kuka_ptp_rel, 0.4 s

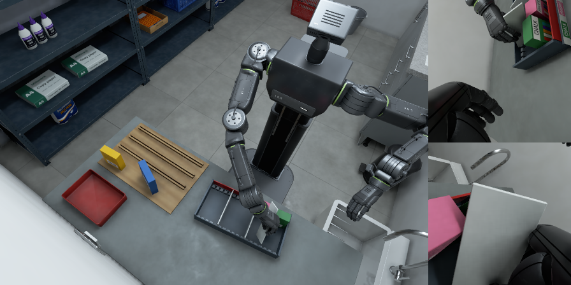R joints 69 -7 -83 41 103 -52 -81, 566 155 85, 25 11 -96, -33 94 2, 0, tips 10 32 103, 17 43 105, 3 46 106, -11 41 102, -23 41 92. L joints 109 115 -116 137 60 -45 -18, 380 407 216, 33 38 -86, -78 63 -2, 65, tips 12 0 105, 18 -78 105, 3 -78 106, -10 -78 102, -23 -79 90. Torso joints 816. Base. Camera 968 83 1121, -50 -25 -83, -53 84 6

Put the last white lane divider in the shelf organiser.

R: PTP_REL {A1 -1.69, A2 -2.40, A3 1.27, A4 -5.74, A5 0.56, A6 -0.20, A7 -4.59}
R: SET_thumb({thumb_x 2.3, thumb_y -1.4, thumb_z 0.6})
R: SET_index({index_x 0.2, index_y 1.2, index_z 0.7})
R: SET_ring({ring_x 0.5, ring_y -2.4, ring_z -1.6})
L: PTP_REL {A1 0.13, A2 -0.62, A3 -0.18, A4 -0.29, A5 -0.16, A6 -0.09, A7 0.43}
L: GRIP(64.9)
